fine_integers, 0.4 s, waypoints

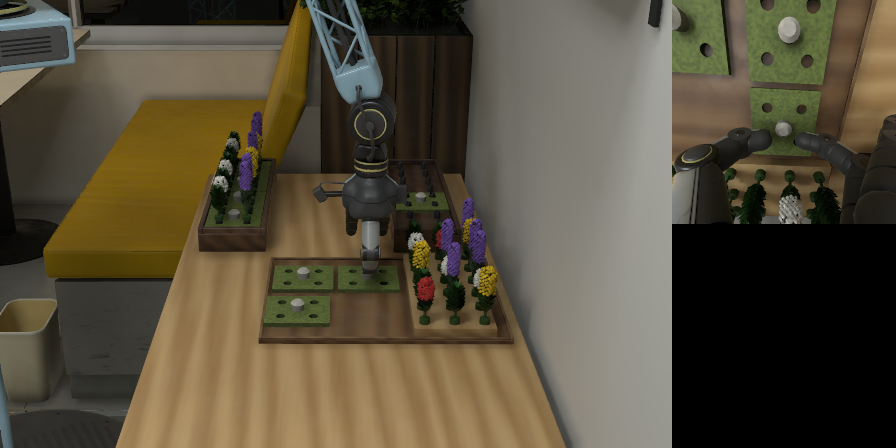R 595 -409 45, -1 0 -100, 50 87 0, 28, tips 0 -27 158, 30 125 157, 0 24 161, -30 124 157. Base. Camera -223 -1707 780, 46 80 -39, 87 -50 0
59450,-40883,4540,-8093,-30290,-13,2770,0,-2673,15840,3035,12467,15706,0,2426,16061,-3034,12422,15710,0,0,0

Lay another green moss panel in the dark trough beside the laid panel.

59469,-40878,2881,-8099,-30326,-77,1626,0,-2173,15740,3034,12431,15720,0,1826,15961,-3034,12430,15701,27,0,5
